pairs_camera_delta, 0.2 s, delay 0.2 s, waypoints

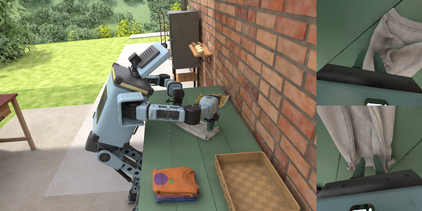R 362 163 1623, -4 94 34, 78 -18 60, 26. L 134 110 1761, -5 94 35, 77 -19 61, 26. Base. Camera 1717, -9 -89 -45

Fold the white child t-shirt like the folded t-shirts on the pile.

R: position x=-3 y=-6 z=-6 rotation rx=+1.6 ry=+0.7 rz=-1.8 | L: position x=-1 y=-4 z=-7 rotation rx=+1.4 ry=+0.8 rz=-1.8 | base forward=+0 left=+0 turn_left=+0.0
